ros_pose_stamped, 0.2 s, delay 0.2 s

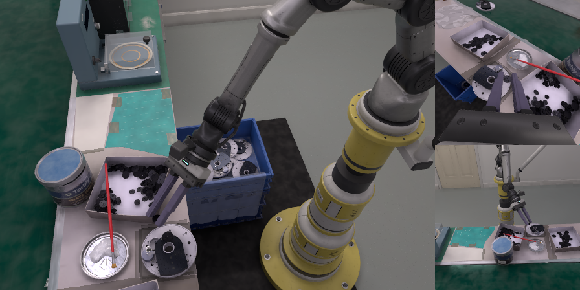R 562 153 836, 62 46 -63, 59 -80 0, 17. Camera 512 498 1474, -13 -61 -78, -98 18 2
pose: {position: {x: 0.5620, y: 0.1531, z: 0.8358}, orientation: {x: -0.858, y: -0.282, z: -0.408, w: 0.135}}
gripper: {position: 0.0174}

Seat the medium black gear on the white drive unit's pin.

pose: {position: {x: 0.5607, y: 0.1763, z: 0.8088}, orientation: {x: -0.857, y: -0.284, z: -0.408, w: 0.137}}
gripper: {position: 0.0090}
